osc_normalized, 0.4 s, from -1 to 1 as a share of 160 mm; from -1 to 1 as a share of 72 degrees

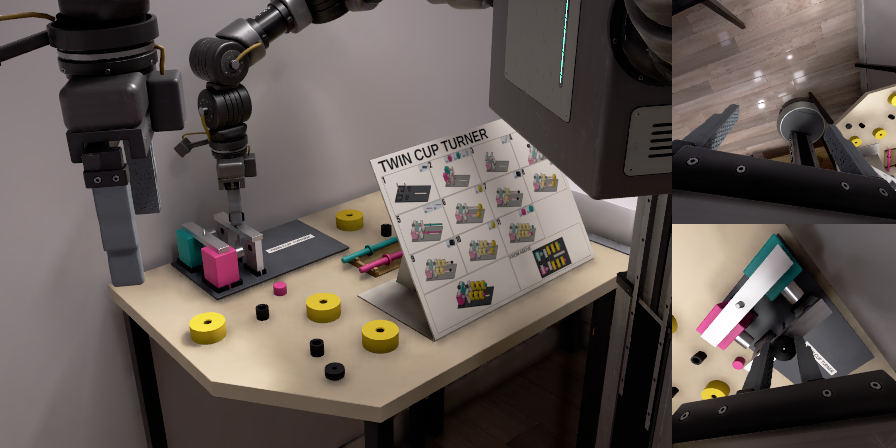R 520 -441 108, 0 0 -100, 1 -100 0, 28. L 561 333 439, 0 0 -100, 0 -100 0, 110. Camera 466 846 668, -9 -90 -42, -99 12 -4

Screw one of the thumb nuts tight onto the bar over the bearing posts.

[-0.003, 0.002, -0.001, -0.001, 0.000, -0.701, 1.00, 0.000, 0.000, 0.000, 0.000, 0.000, 0.000, -1.00]
